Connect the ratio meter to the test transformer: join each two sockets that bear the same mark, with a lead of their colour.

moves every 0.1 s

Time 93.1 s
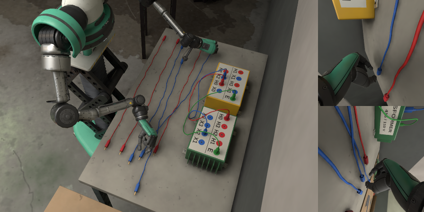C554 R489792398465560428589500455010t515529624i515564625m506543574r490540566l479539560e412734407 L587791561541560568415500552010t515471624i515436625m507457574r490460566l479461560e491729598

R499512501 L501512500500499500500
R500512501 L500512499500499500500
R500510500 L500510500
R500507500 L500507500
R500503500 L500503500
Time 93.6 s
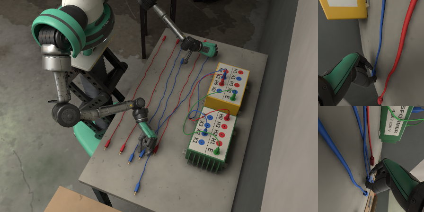C554 R489797398464560428589500455010t515529624i515564625m506543574r490540566l479539560e412736409 L587796561541560569414500551010t515471624i515436625m507457574r490460566l479461560e491731595

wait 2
R500500500t500503500i500498500 Lt500498500i500501500
Rt500505500i500496500 L500500500t500496500i500504500
Rt500505500i501496500
Rt500505500i500495500 Lt500496500i501504500
Rt500505500i500495500 Lt500496500i501504500
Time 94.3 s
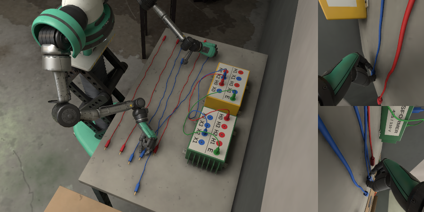C554 R489798398465560428590500455003t515534625i516561626m506543574r490540566l479539560e412736409 L587797561541560569414500551004t515467624i516439625m507457574r490460566l479461560e491731595

Rt500501500i500499500
Rt501506498i501494498m500500499r500500499l500500499 Lt500498499
Rt501511496i502489496m500500497r500500497l500500497 Lt501493497i501508497m500500498r500500498l500499498
Rt501515495i502486495 Lt501488496i501513495m500500497r500500497l501500497
Rm500500497r500500497l501500497 Lt501487496i502513495m500500497r500500497l501500497
